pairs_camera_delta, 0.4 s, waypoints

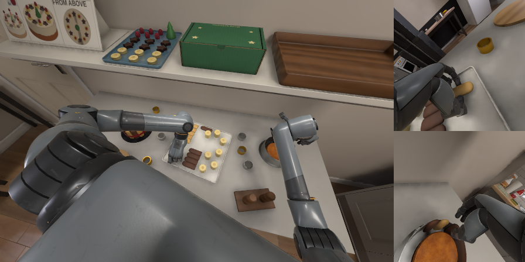R 478 51 642, 5 55 84, 96 -25 10, 27, tips 17 25 124, 26 69 125, 6 68 125, -13 40 66. L -108 137 701, 0 56 83, 30 -79 54, 12, tips 18 -26 107, 26 -65 109, 6 -44 71, -13 -41 63. Base. Head 30 56. Camera 660, 0 -56 -83

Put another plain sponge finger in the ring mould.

R: position x=-81 y=-28 z=-19 rotation rx=-3.6 ry=-1.3 rz=-28.3 grip=-1 thumb thumb_x=+0 thumb_y=+0 thumb_z=-1 index index_x=+0 index_y=+0 index_z=+0 middle middle_x=+0 middle_y=+0 middle_z=+0 ring ring_x=+0 ring_y=+0 ring_z=+0 | L: position x=+0 y=-14 z=-20 rotation rx=-0.1 ry=+0.0 rz=+0.0 grip=-2 thumb thumb_x=+0 thumb_y=-1 thumb_z=+0 index index_x=+0 index_y=+2 index_z=-1 middle middle_x=+0 middle_y=+0 middle_z=-1 ring ring_x=+0 ring_y=+0 ring_z=+0 | base forward=+0 left=+0 turn_left=+0.0
